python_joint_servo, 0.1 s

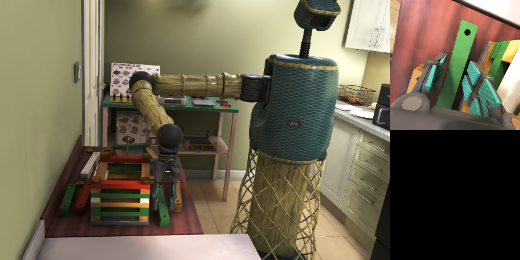R joints 90 67 79 105 81 70 15, 740 -414 41, 18 2 -98, 43 -90 6, 42. Torso joints 679. Base. Camera 1750 -95 626, -93 -21 -29, -25 97 9
arm.servo_j([1.564, 1.169, 1.387, 1.841, 1.414, 1.230, 0.259])
arm.gripper.move(0.042)
torso.move(0.679)
base.move(0.000, 0.000, 0.000)

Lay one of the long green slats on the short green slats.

arm.servo_j([1.564, 1.169, 1.387, 1.840, 1.415, 1.230, 0.258])
arm.gripper.move(0.002)
